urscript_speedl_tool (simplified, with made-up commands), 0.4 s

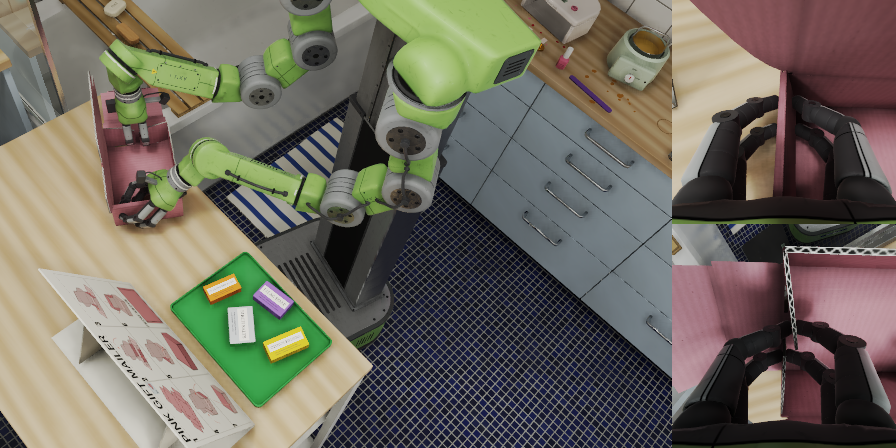R -307 1283 1006, 0 100 0, 32 0 -95, 0, tips 18 4 141, 18 17 143, -18 6 140, -18 -7 141. L -284 1280 777, -72 66 -22, -29 0 96, 9, tips 19 14 145, 18 -11 145, -18 -12 144, -18 20 145. Base. Camera 2157, 13 84 52, 99 -15 0

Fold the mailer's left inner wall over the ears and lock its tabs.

right: speedl(in_tool([0.002, 0.000, -0.001, 0.00, 0.00, 0.00]), a=5)
right: rq_move(255)
right: set_thumb([0.000, 0.000, 0.000])
right: set_index([0.000, 0.000, 0.000])
right: set_middle([0.000, 0.000, 0.000])
right: set_ring([0.000, 0.000, 0.000])
left: speedl(in_tool([-0.024, 0.000, 0.021, 0.00, 0.02, 0.00]), a=5)
left: rq_move(255)
left: set_thumb([0.000, 0.000, 0.000])
left: set_index([0.000, 0.000, 0.000])
left: set_middle([0.000, 0.001, 0.002])
left: set_ring([0.000, -0.007, -0.002])
set_base([0.000, 0.000, 0.000])
